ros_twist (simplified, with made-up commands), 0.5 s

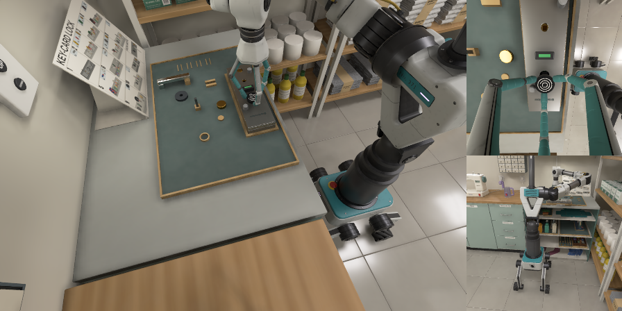R 450 -218 936, -1 0 -100, -86 50 1, 38, tips 0 -25 199, 23 14 199, -21 12 199. Base. Camera 609 313 1466, -7 -53 -84, -97 24 -7

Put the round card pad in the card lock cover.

twist: {linear: {x: -0.001, y: -0.013, z: -0.007}, angular: {x: 0.00, y: 0.00, z: 0.00}}
gripper: {position: 0.023}
thumb: {thumb_x: 0.000, thumb_y: -0.002, thumb_z: 0.001}
index: {index_x: 0.003, index_y: -0.001, index_z: 0.000}
middle: {middle_x: 0.001, middle_y: 0.002, middle_z: -0.002}
cmd_vel: {linear: {x: 0.000, y: 0.000}, angular: {z: 0.000}}
